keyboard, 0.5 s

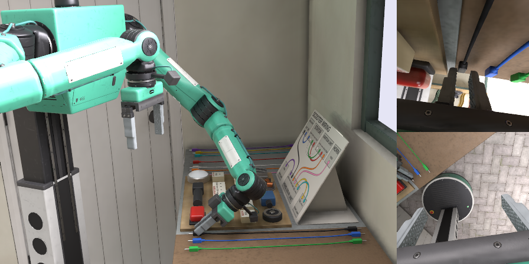R -137 296 1026, 0 100 0, -43 0 -90, 110. L -31 659 1251, -76 65 3, -3 0 -100, 18. Base. Camera 671, -1 27 96, 100 5 0

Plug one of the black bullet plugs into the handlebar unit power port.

L> f6
